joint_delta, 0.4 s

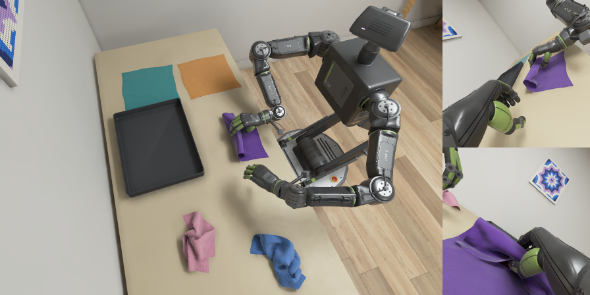R joints 89 14 -119 105 -5 -91 119, 571 0 813, 76 2 -65, 65 -1 76, 12, tips 15 32 125, 21 61 125, 4 58 125, -12 54 122, -27 56 110. L joints 70 56 -65 76 129 -56 -62, 573 239 844, 18 -39 -90, -39 81 -43, 32, tips 15 -24 125, 21 -70 126, 4 -70 125, -13 -71 122, -28 -73 109. Torso joints 259. Base. Camera 861 637 1835, -17 -49 -85, -95 32 0

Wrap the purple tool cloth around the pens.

R505501502504497496494498t500501500i500499500m500500500r500501500l500499500 L500500500500500500500501t500500500i500500500m500500500l500500500 B500500500
